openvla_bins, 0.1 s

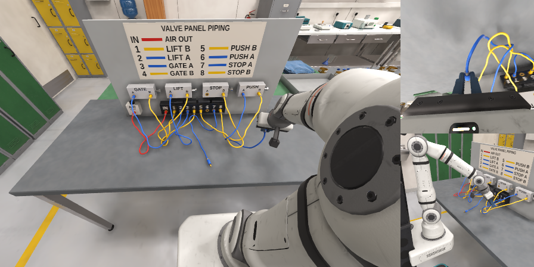R 280 -19 616, 12 22 97, -97 -17 16, 13. Base. Head -3 46. Camera 597, 0 -70 -72

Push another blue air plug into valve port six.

113 117 131 128 126 124 1 128 128 128 128 128
